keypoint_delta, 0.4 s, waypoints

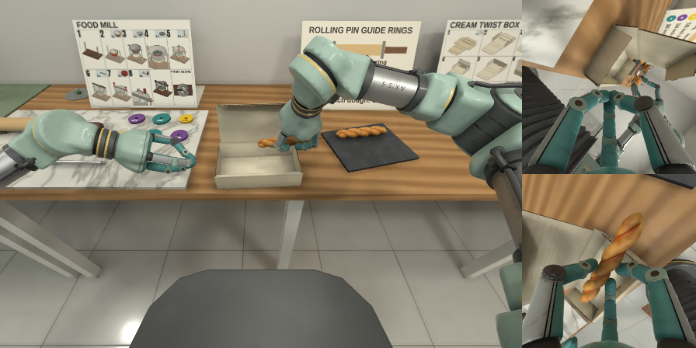R 79 355 443, -5 91 41, 11 41 -91, 26, tips 0 -27 146, 14 11 143, -14 11 143. L -173 366 384, 83 51 23, 2 -44 90, 0, tips 0 7 146, 5 -2 147, -5 -2 147. Base. Head 0 46. Camera 464, 0 73 68, 100 0 0

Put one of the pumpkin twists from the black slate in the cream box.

R408522525509512477502498502t500509497i496495497m504495497 L500500500500484533499516467t500476484i468518472m531518472 B500500500 E500500
